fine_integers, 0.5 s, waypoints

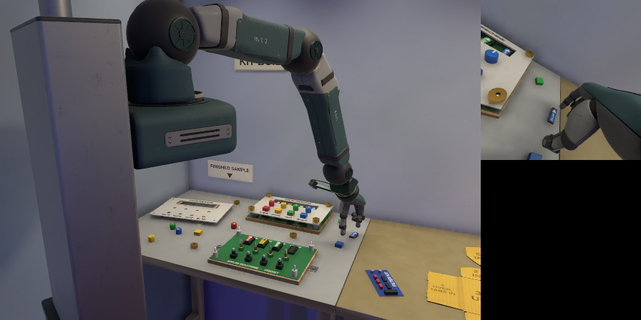R 683 91 41, 0 3 -100, 100 8 0, 41, tips 15 8 124, 15 85 125, 7 44 74. Base. Camera -223 -601 550, 56 79 -26, 81 -58 -1
68293,9118,4139,-21127,-22996,-277,4140,1497,809,12435,1488,8523,12531,669,4373,7369,0,0,0

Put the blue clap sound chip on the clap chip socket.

70481,9505,1731,-21125,-22999,-277,2986,1506,1454,12437,1492,7498,12533,669,4363,7291,-2,0,-1
